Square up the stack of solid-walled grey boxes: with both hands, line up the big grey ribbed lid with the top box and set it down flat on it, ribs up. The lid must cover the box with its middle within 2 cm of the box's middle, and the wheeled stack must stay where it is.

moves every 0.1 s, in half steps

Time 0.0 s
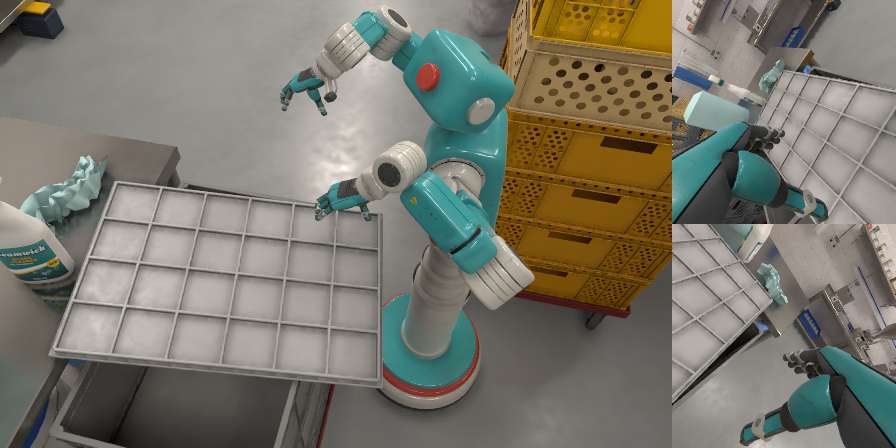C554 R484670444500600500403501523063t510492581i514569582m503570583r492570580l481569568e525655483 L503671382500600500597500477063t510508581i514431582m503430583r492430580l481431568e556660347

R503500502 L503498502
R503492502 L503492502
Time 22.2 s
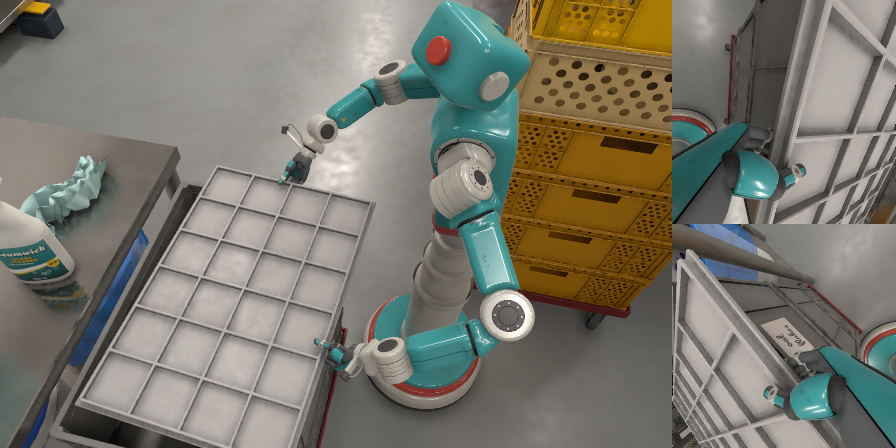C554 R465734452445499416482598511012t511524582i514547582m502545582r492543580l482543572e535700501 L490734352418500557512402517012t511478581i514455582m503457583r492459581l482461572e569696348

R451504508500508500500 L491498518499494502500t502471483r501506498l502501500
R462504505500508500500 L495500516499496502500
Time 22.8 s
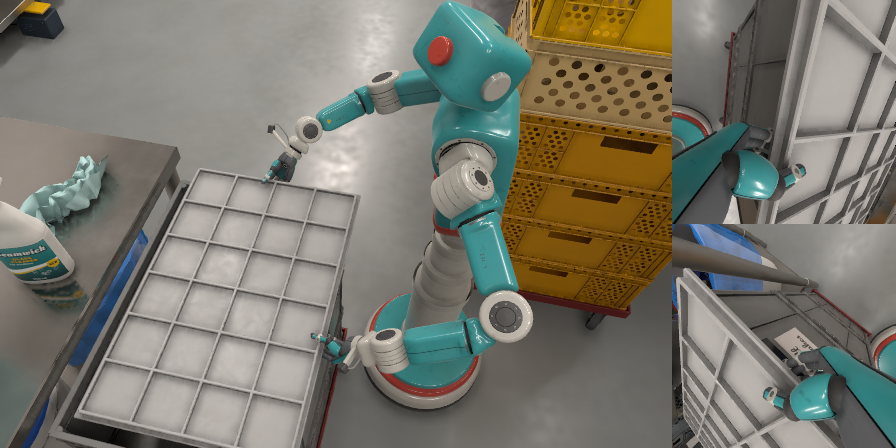C554 R457734452442499419482598511013t510523582i514546582m503544582r492542580l482544572e530701493 L489734355416500554511402517012t511479582i514456582m503457583r492459581l483461572e568694347

hold
R504506505t502526485i500489496m500496499r500498500 L502498501t501476487i500514495m500511495r500505498l500501499
R505506508t500511496i500496499m500498500r500499500 L507500500t500490497i500506499m500504499r500502499l500501500
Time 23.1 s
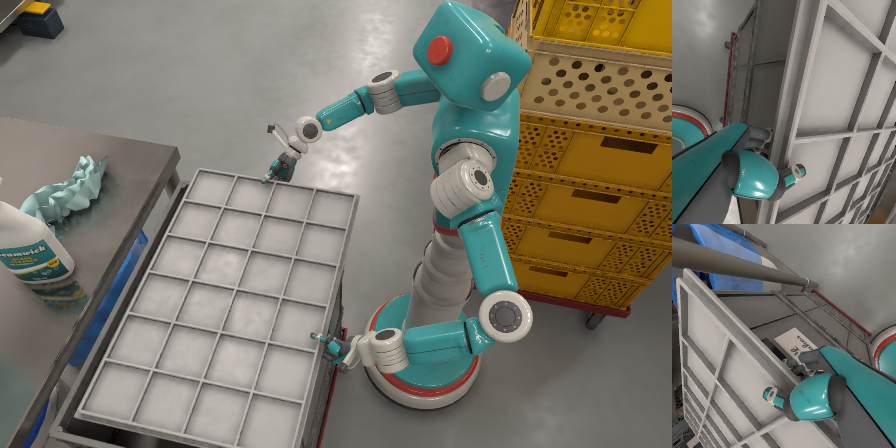C554 R457734453442499419482598511013t510522582i514546582m503544582r492542580l482544572e530701493 L489734355416500554511402517012t511479582i514456582m503457583r492459581l483461572e568694347

R506506517t500499500i500501500m500501500r500501500l500501500 L518500497t500501500i500499500m500499500r500499500l500499500
R510504530t500498500i500504500m500504500r500504500l500503500 L532500493t500502500i499497500m500497500r500496500l500497501
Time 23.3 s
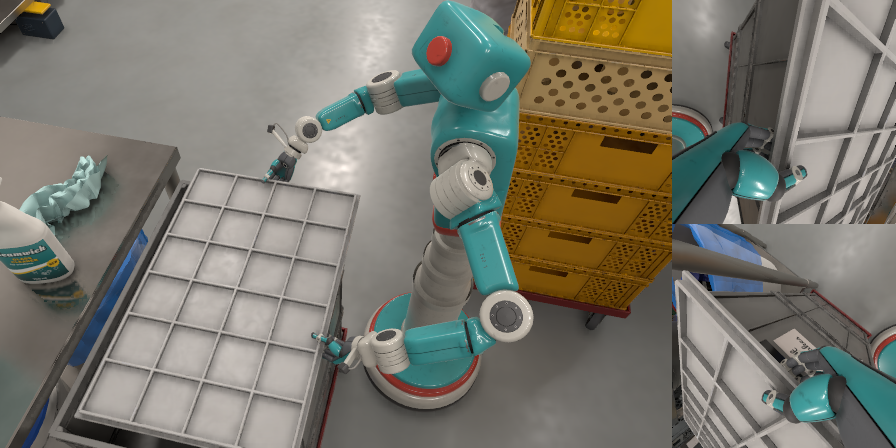C554 R457735454442499419483598511016t509519583i514545582m503544582r492542580l482544572e530701493 L489735354416500554512402517015t511481582i514455583m503457584r492459581l483461572e569695348

R516500540t501498499i500506500m500506500r500506500l500506500 L546498490t500504500i500495500m500495500r500494500l501494500
R516494543t501490499i500509501m500509501r500509500l500509500 L550492490t499511499i500489500m500490499r500488500l499487500
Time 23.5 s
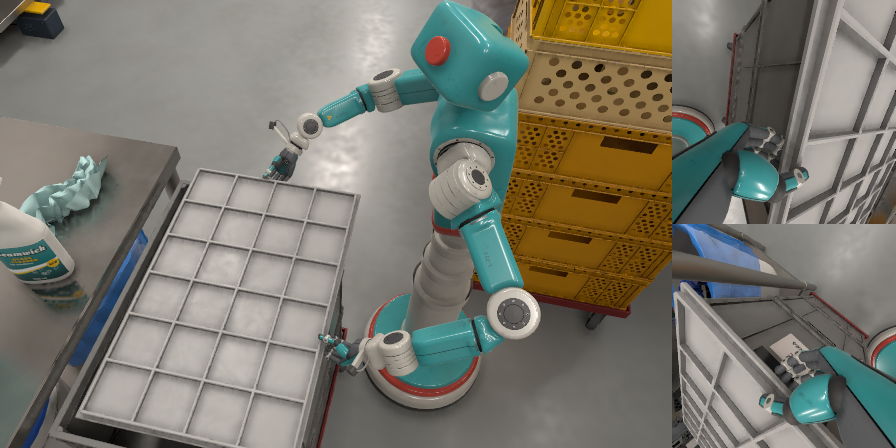C554 R458735458441499419483598511021t510517583i514549582m503547582r492545580l482547572e532701496 L494735353416500554512402517019t511482582i514453582m503455583r492456581l483458573e573695350

R514480532t500489499i500504501m500505501r500508500 L536480494i500493500l500488500e525478501
R507466516t500492500l500505500 L518468497t499507500i500497500m500495499l499491500e512466491
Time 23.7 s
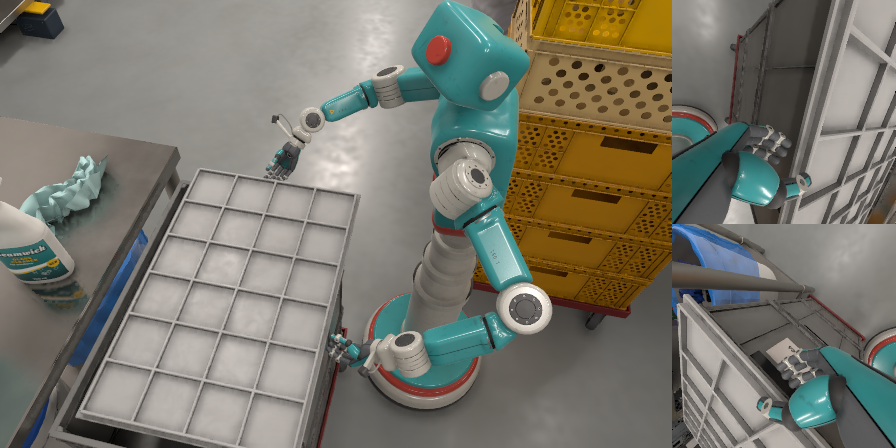C554 R459734462441499419483598511032t510511582i514554583m503552582r492551580l482552572e534701499 L498733353416499554512402517032t511489582i514446583m503448583r492449581l483450573e577693350

R502460504t500498500 L504466500e505472491
R502464497t500501500 L499470502
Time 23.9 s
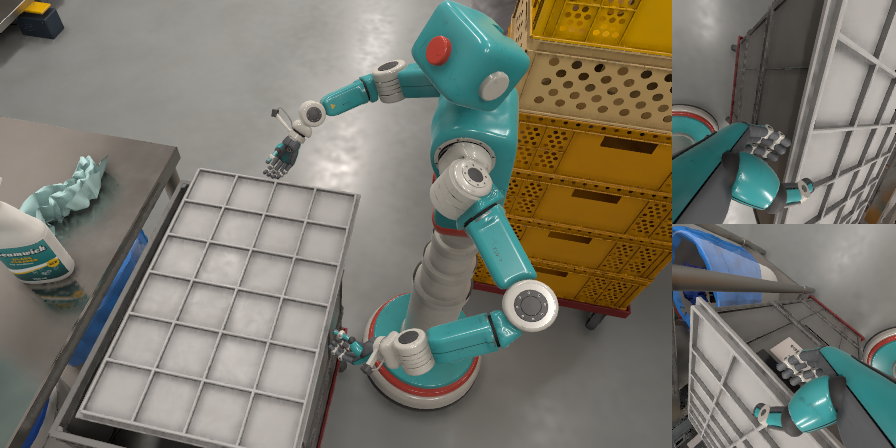C554 R459729462441499419483598511035t510508582i514553583m503552583r492553580l482554572e534698501 L498729352416500554511402517035t510492582i514447583m503447582r492447581l482446573e578690349

R502480489m500501500 L491484504
R497496482 L483498501
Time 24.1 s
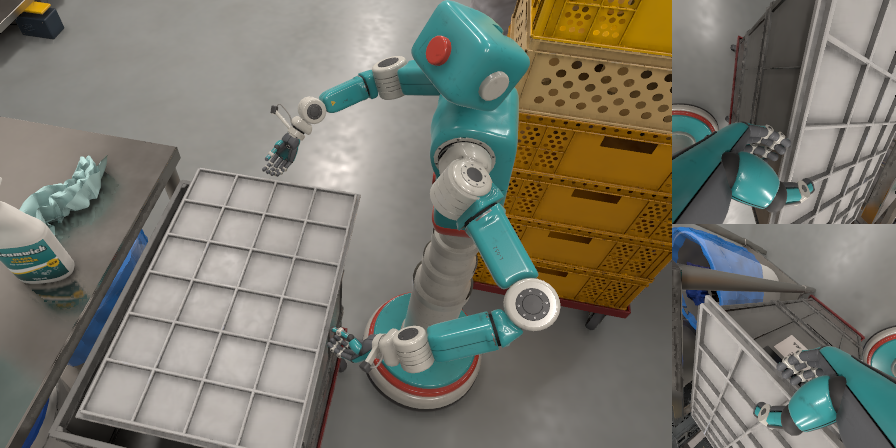C554 R459727461441499419483598511034t510509582i514553583m503552583r492553580l482554572e533697501 L497727353416500554512402517035t510492582i514447583m503447582r492446581l482446572e577689349

R487502478 L476504493
R478504478 L471504482
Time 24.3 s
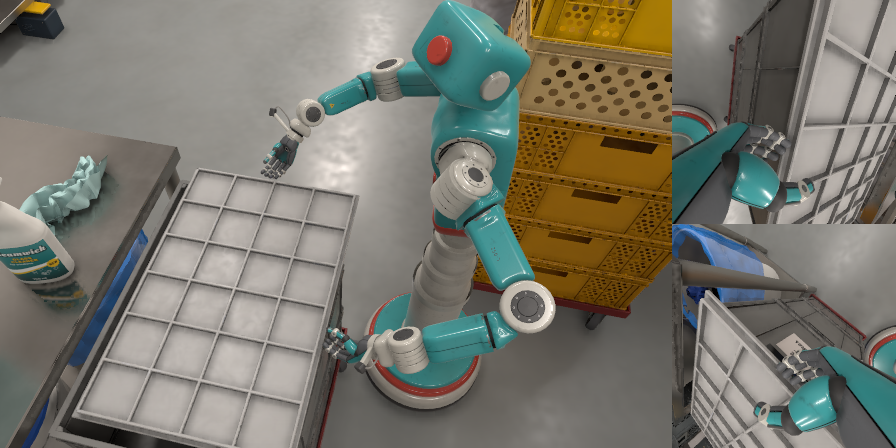C554 R458727459441499419483598511034t510509582i514553583m503553583r492552579l482554572e532697499 L495728352416500554512402517034t510492582i514448582m503447582r492446581l482446572e575689348

R473504475r500501501 L469504477498502499500
R473504475 L471504475
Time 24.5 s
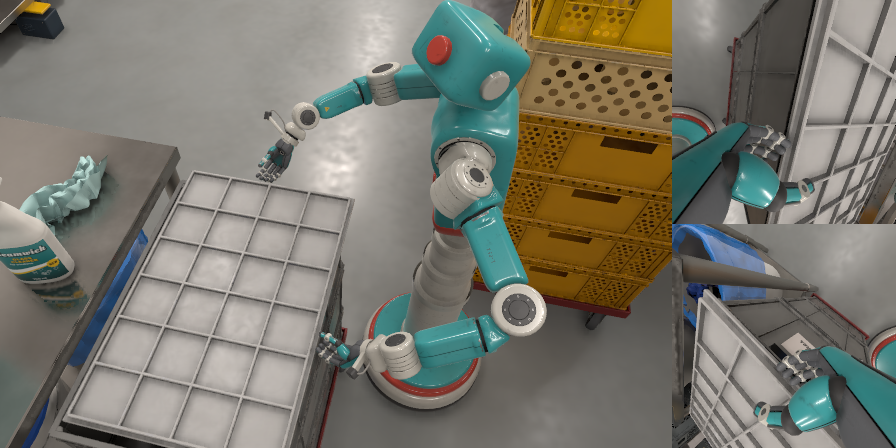C554 R456728457442499419483598511034t510509582i514553583m503553583r492552579l482554572e529698495 L493728350416500554511402517034t510492582i514448582m503447582r492446581l482446572e571690347

R478504478r500502501 L476504478
R484504481500502500500 L480504483i501498501e475518499
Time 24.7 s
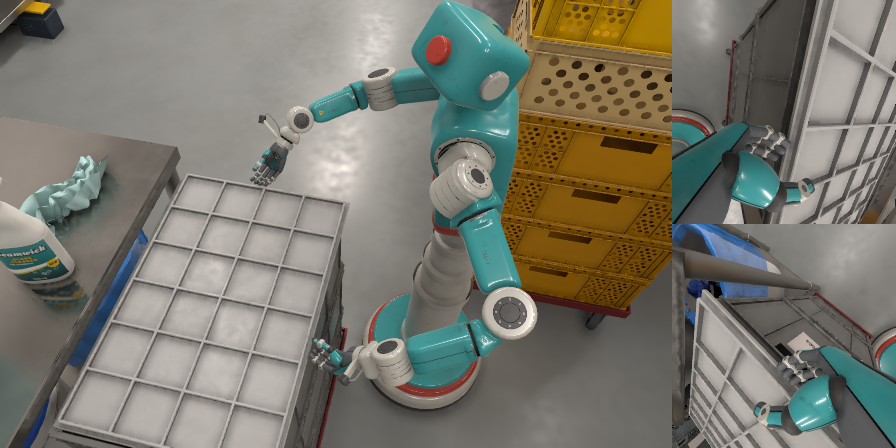C554 R452729454442499419483598511034t510509582i514553583m503553583r492552580l482554572e527698491 L489729347416500555511402518034t510492582i513448582m503447582r492446581l482446572e568691346

R489502487 L486504489
R493502491r499503501 L490502494
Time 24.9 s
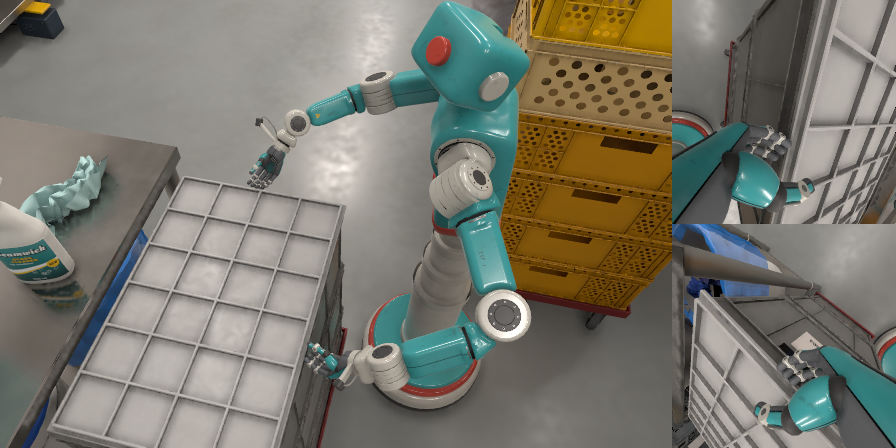C554 R451729452441499419483598512034t510509582i514553583m503553583r492552580l482554572e526698488 L487730345416500555511402518034t510492582i514448583m503447582r492446581l482446572e566693346

R498500496
hold
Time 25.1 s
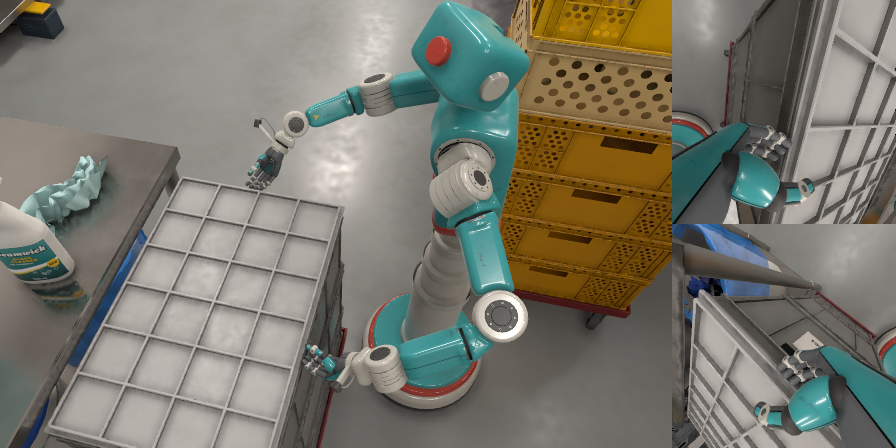C554 R450729452441499419483598512034t510509582i514553583m503553583r492553580l482554572e525698487 L486730345416500555511402518034t510492582i514447583m503447582r492446581l482446572e565693346

R503498499 L502498501
Rr499502500
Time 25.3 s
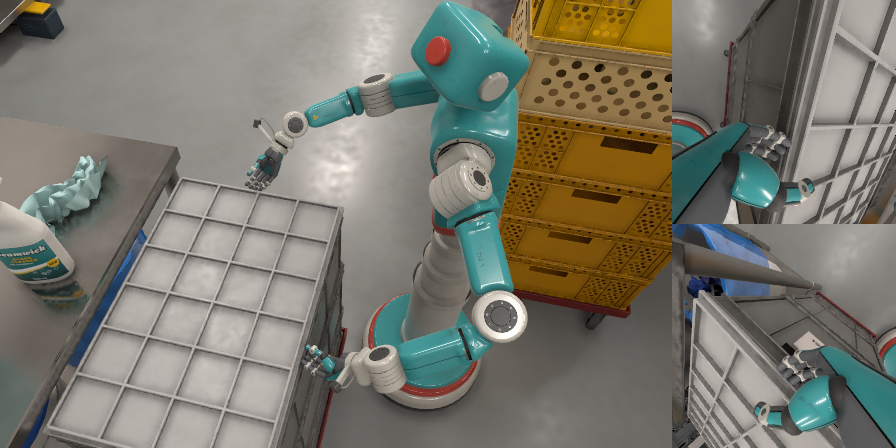C554 R450729452441499419483598512034t510509582i514553583m503553583r492554581l482554572e525698487 L486730345416500555511402518035t510492582i514446583m503447582r492446581l482446572e565693346

hold
Rr499501500 Li500500499
Li500501499
R506496501r500499500
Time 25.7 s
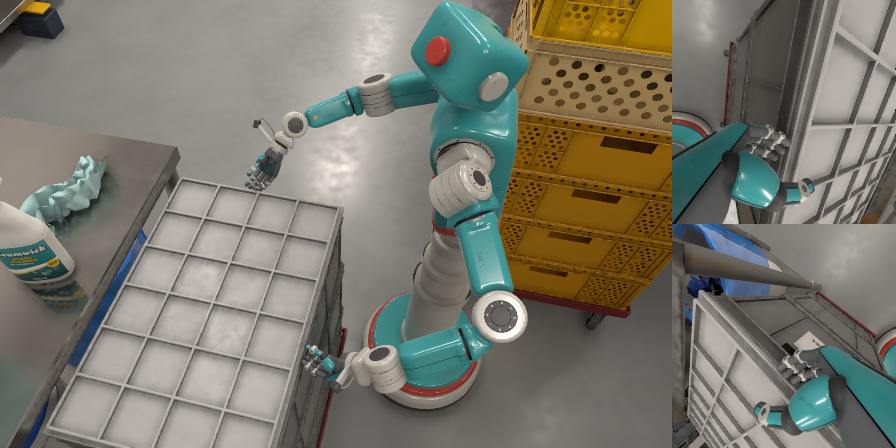C554 R450730452441499419483598512034t510509582i514553583m503553583r491555581l482554572e525698487 L486730345416500555511402518035t510492582i514447583m503447582r492446581l482446572e565693346

Rr501498500
hold
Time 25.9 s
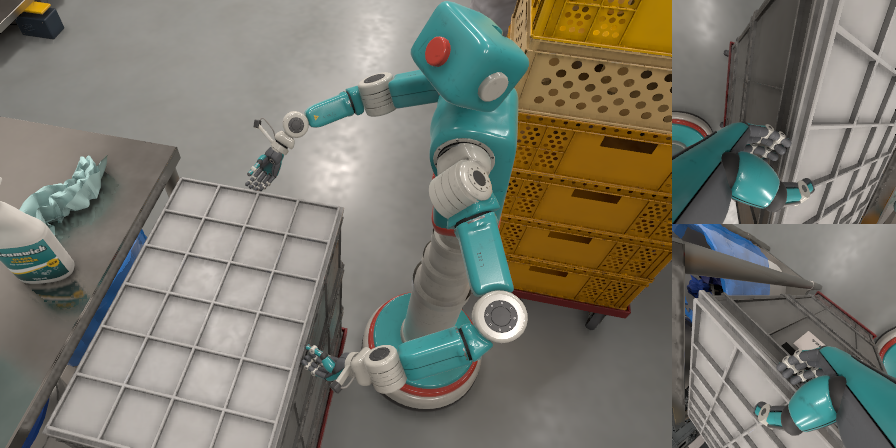C554 R450729452441499419483598512034t510509582i514553583m503553583r491554581l482554572e525698487 L486730345416500555511402518034t510492582i514447582m503447582r492446581l482446572e565693346

hold
R508492521t500493500i500507500m500507500r500506500l500505500 L522494487t500506500i500493500m500493500r500494500l500494499
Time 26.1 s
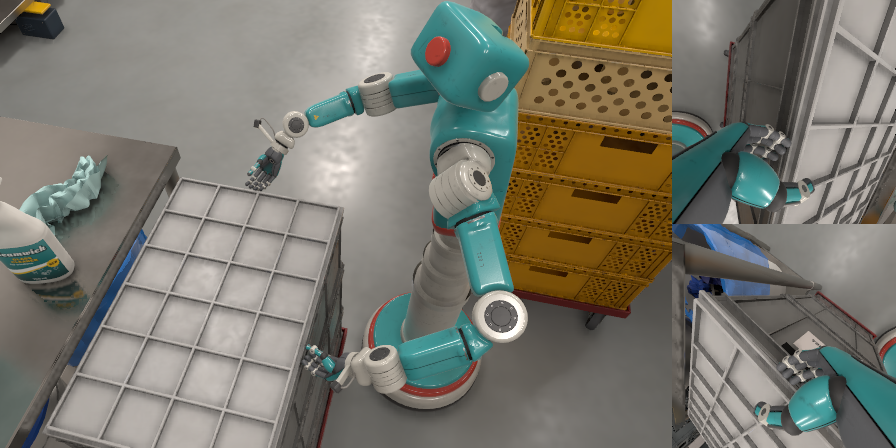C554 R450729452441499419483598512034t510509582i514553583m503553583r492553581l482554572e525698487 L486730345416500555511402518034t510492582i514447582m503447582r492446581l482446572e565693346

R515486542 L542486474
R518478555 L552478464
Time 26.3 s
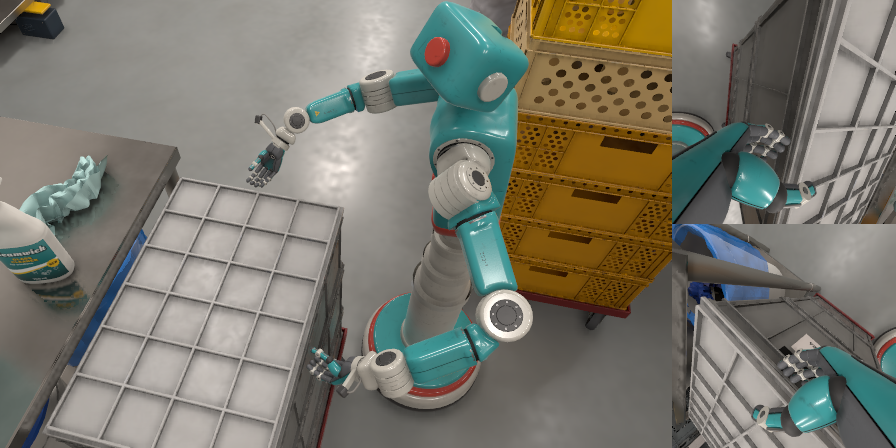C554 R451728456441499419483598512043t510505582i514558583m503558583r492558581l482559572e527697491 L490729342416500555511402518043t510495582i514443583m503442583r492442581l482442572e568693347

R519472558l500502499 L552472456
R516470551 L545472452
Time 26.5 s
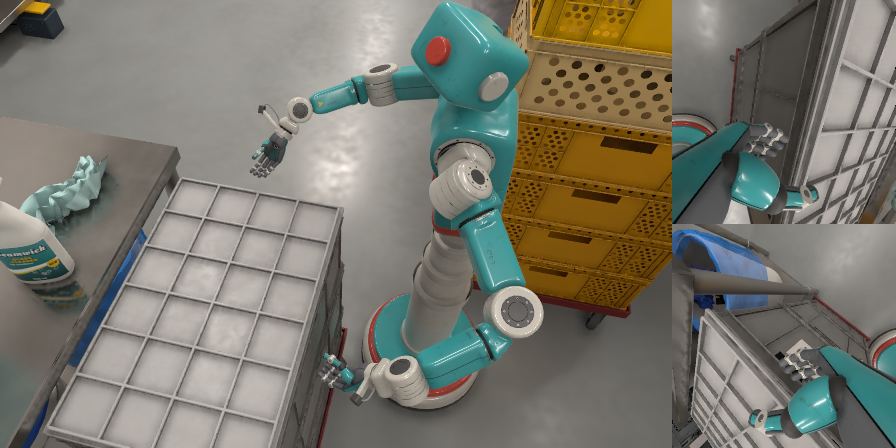C554 R453725462441499419483598512048t510502582i514560583m503560583r492559581l482559572e529696496 L495726337416500555511402518047t510497582i514441582m503440582r492441581l482440572e572692348

R514472543 L533474457
R509482524 L518482474
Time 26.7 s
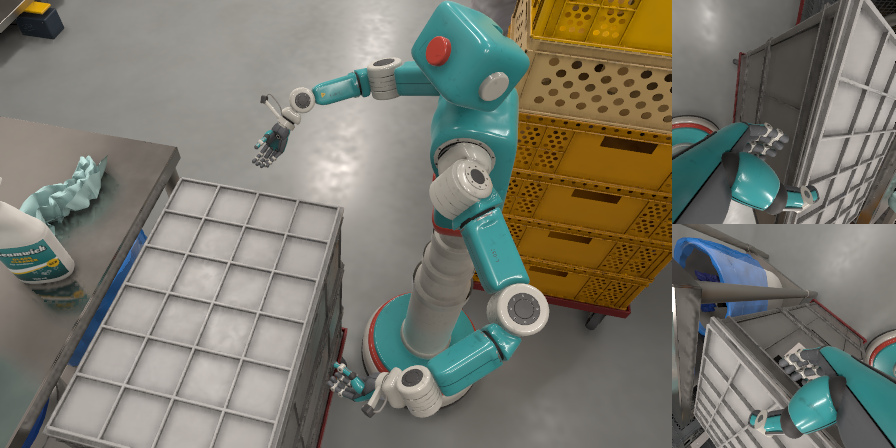C554 R454723467441499419483598512048t510502582i514560583m503560583r492560581l482559572e530695499 L499724333416500555511402518047t510497582i514441582m503440582r492441581l482440572e572691348

R505492510
R503496502
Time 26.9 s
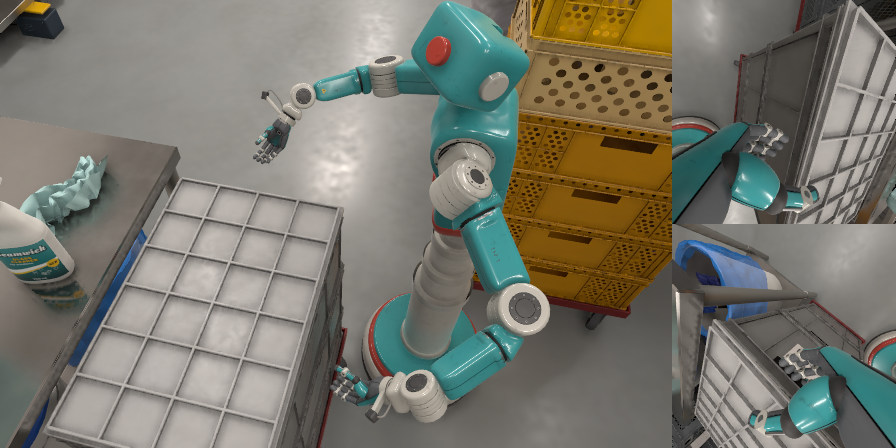C554 R454722468441499419483598512048t510502582i514560583m503560583r492560581l482558572e531695500 L500723331416500555511402518047t510497582i514441582m503440582r492441581l482440572e572691347

hold
L503498502
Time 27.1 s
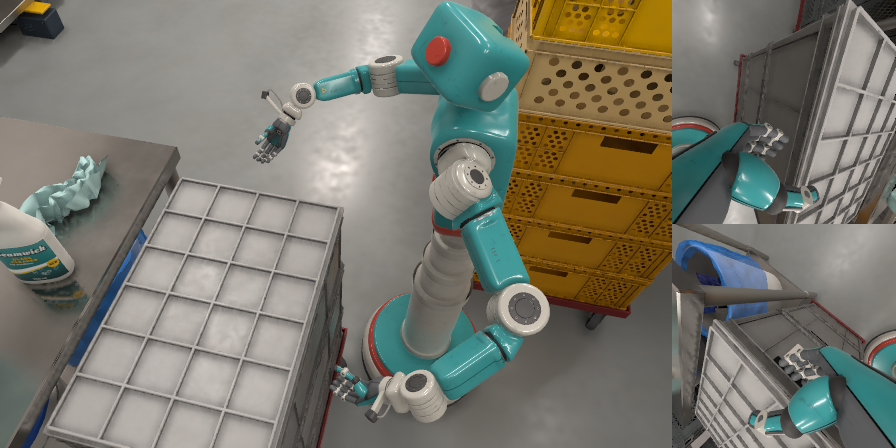C554 R454722468441499419483598512048t510502582i514560583m503560583r492560581l482558572e531695500 L499723331416500555511402518047t510497582i514441582m503440582r492441581l482440572e572691347

hold
hold
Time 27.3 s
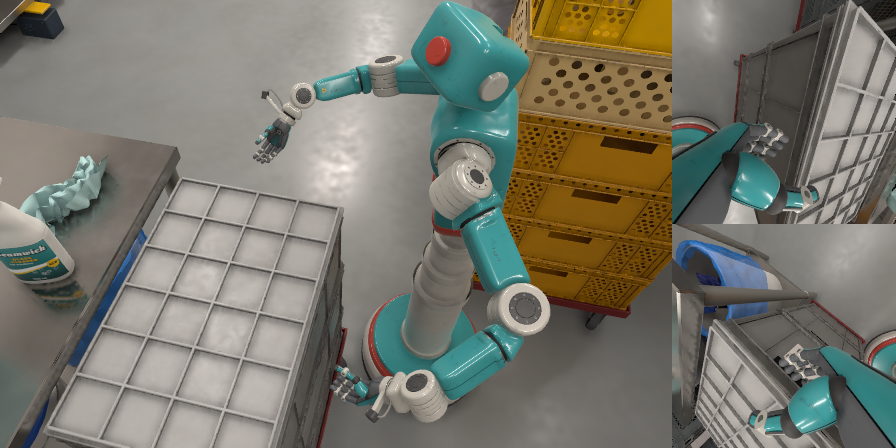C554 R454722468441499419483598512048t510502582i514560583m503560583r492560581l482558572e531695500 L500723331416500555511402518047t510497582i514441582m503440582r492441581l482440572e573691348

hold
hold
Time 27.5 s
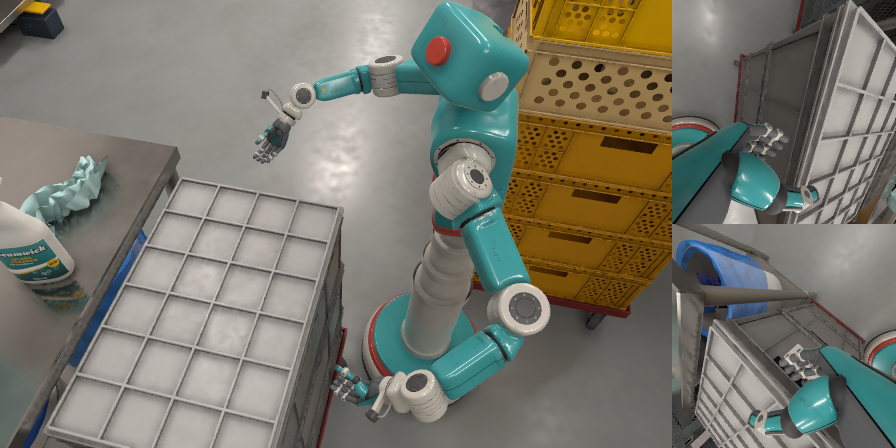C554 R454722468441499419483598512048t510502582i514560583m503560583r492560581l482558572e531695500 L500723331416500555511402518047t510497582i514441582m503440582r492441581l482440572e573691348

hold
hold
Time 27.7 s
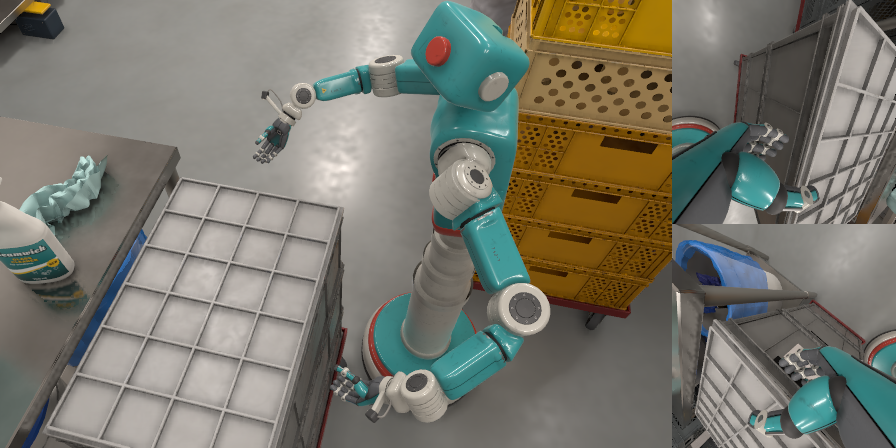C554 R454722468441499419483598512048t510502582i514560583m503560583r492560581l482558572e531695500 L500723331416500555511402518047t510497582i514441582m503440582r492441581l482440572e573691348

hold
hold
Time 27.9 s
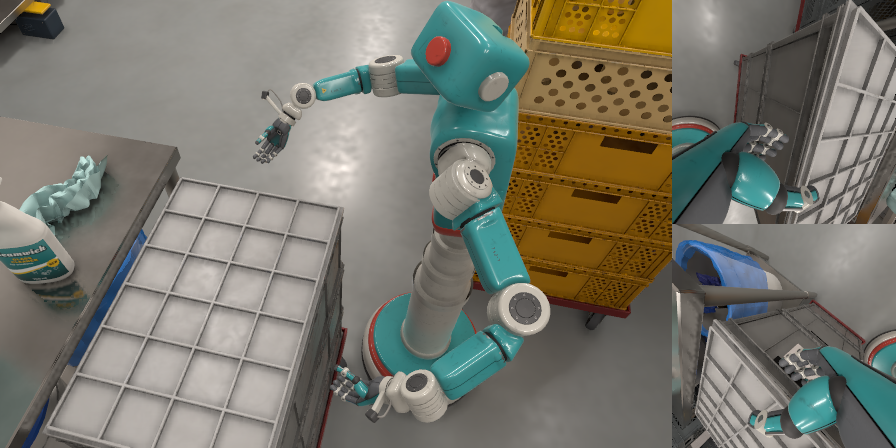C554 R454722468441499419483598512048t510502582i514560583m503560583r492560581l482558572e531695500 L500723331416500555511402518047t510497582i514441582m503440582r492441581l482440572e573691348

done
